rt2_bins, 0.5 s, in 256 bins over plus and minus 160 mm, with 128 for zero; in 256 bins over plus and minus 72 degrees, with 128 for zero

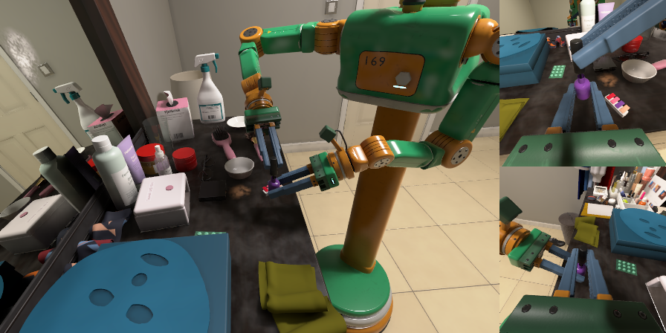R 415 -111 137, 56 69 -46, 78 -63 -1, 15. L 418 -108 67, 59 -71 -39, -76 -65 2, 26. Camera 775 170 436, -59 -58 -56, -67 74 -6

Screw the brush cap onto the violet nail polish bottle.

0 128 128 115 128 128 128 254 128 128 128 128 128 128 254
